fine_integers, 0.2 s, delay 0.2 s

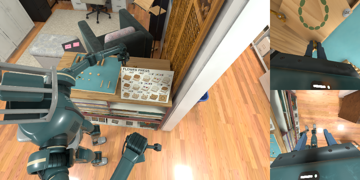R 421 -245 1243, 0 0 -100, -1 -100 0, 58. L 486 599 932, 0 0 -100, -100 -8 0, 15. Base. Camera 388 -328 1952, 12 51 -85, 98 -21 1
42099,-24498,124257,-31378,175,-49,5788,48603,59915,93166,-23057,21335,-11,1458,0,0,0

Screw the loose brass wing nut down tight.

42100,-24497,124258,-31379,173,-50,5788,48595,59920,93176,-11594,29197,-17,1421,23,-5,-1
